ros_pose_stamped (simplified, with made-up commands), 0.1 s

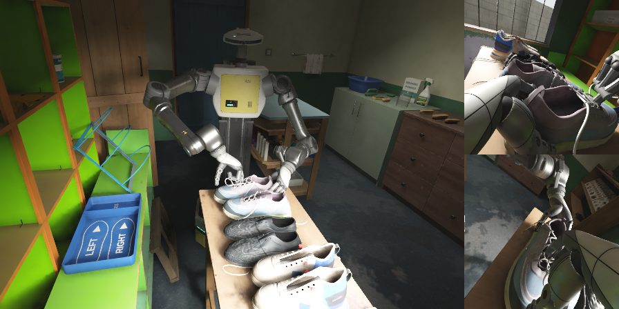R 652 -69 281, 6 -9 -99, -3 100 -9, 59, tips 10 0 134, 17 103 136, 7 47 80, -11 43 71. L 647 79 237, 6 -77 -64, -100 -7 -2, 66, tips 11 -7 134, 28 -89 135, 9 -90 135, -10 -93 131. Base. Camera 1611 -123 869, -90 6 -43, 4 100 5
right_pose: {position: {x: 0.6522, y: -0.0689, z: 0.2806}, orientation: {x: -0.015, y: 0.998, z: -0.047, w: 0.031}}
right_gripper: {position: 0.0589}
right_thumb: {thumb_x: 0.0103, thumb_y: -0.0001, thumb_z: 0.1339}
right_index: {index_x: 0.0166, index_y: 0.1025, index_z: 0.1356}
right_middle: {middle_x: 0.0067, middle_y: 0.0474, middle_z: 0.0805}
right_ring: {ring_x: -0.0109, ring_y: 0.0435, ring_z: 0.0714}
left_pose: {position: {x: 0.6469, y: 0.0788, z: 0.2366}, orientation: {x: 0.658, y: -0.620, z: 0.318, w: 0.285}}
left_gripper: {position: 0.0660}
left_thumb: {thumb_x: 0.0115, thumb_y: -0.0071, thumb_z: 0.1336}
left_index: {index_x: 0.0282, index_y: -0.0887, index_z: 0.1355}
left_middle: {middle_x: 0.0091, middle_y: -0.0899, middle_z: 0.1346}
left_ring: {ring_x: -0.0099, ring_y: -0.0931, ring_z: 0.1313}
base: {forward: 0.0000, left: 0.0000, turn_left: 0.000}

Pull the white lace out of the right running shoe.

right_pose: {position: {x: 0.6546, y: -0.0692, z: 0.2810}, orientation: {x: -0.029, y: 0.991, z: -0.129, w: 0.036}}
right_gripper: {position: 0.0584}
right_thumb: {thumb_x: 0.0102, thumb_y: 0.0000, thumb_z: 0.1339}
right_index: {index_x: 0.0164, index_y: 0.1012, index_z: 0.1354}
right_middle: {middle_x: 0.0067, middle_y: 0.0476, middle_z: 0.0801}
right_ring: {ring_x: -0.0109, ring_y: 0.0429, ring_z: 0.0711}
left_pose: {position: {x: 0.6459, y: 0.0831, z: 0.2173}, orientation: {x: 0.663, y: -0.618, z: 0.309, w: 0.288}}
left_gripper: {position: 0.0511}
left_thumb: {thumb_x: 0.0166, thumb_y: -0.0575, thumb_z: 0.1216}
left_index: {index_x: 0.0232, index_y: -0.0587, index_z: 0.1292}
left_middle: {middle_x: 0.0060, middle_y: -0.0707, middle_z: 0.1315}
left_ring: {ring_x: -0.0110, ring_y: -0.0864, ring_z: 0.1313}
base: {forward: 0.0000, left: -0.0001, turn_left: 0.000}
